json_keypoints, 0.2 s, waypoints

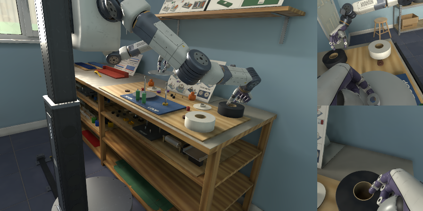R 626 -408 895, -1 51 -86, 100 0 -1, 36, tips 15 12 124, 15 81 125, 6 44 74, -10 40 66, -21 40 59. L 458 -16 1014, -43 -8 -90, -19 98 0, 8, tips 15 -30 124, 15 -62 125, 7 -45 63, -10 -42 56, -22 -42 51. Base. Camera -333 -915 1208, 62 71 -33, 77 -64 5
{"right": {"points": [626.7, -469.4, 998.0, 597.8, -408.1, 895.1, 653.9, -407.9, 894.8], "thumb": [15.5, 11.6, 124.4], "index": [15.3, 81.5, 125.1], "middle": [6.5, 44.0, 73.7], "ring": [-10.2, 40.4, 65.6], "little": [-21.2, 39.5, 59.1]}, "left": {"points": [509.6, -6.4, 1121.8, 454.8, -2.5, 1014.2, 460.3, -30.3, 1014.1], "thumb": [15.5, -29.9, 124.1], "index": [15.4, -61.5, 124.9], "middle": [6.8, -45.0, 62.5], "ring": [-10.4, -42.4, 56.0], "little": [-22.0, -41.9, 50.7]}, "base": [0.0, 0.0, 0.000]}

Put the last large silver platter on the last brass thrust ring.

{"right": {"points": [626.7, -470.3, 998.3, 597.5, -408.5, 895.8, 653.5, -408.2, 895.3], "thumb": [15.6, 12.4, 124.5], "index": [15.3, 81.3, 125.2], "middle": [5.8, 43.9, 73.4], "ring": [-10.3, 40.3, 65.1], "little": [-20.9, 39.6, 59.2]}, "left": {"points": [490.3, -91.6, 1099.3, 436.8, -82.4, 991.8, 437.1, -102.4, 991.8], "thumb": [17.3, -49.3, 118.1], "index": [18.4, -42.5, 118.1], "middle": [6.8, -45.0, 63.4], "ring": [-10.5, -42.2, 56.1], "little": [-21.5, -41.9, 50.6]}, "base": [0.2, 0.1, -0.001]}
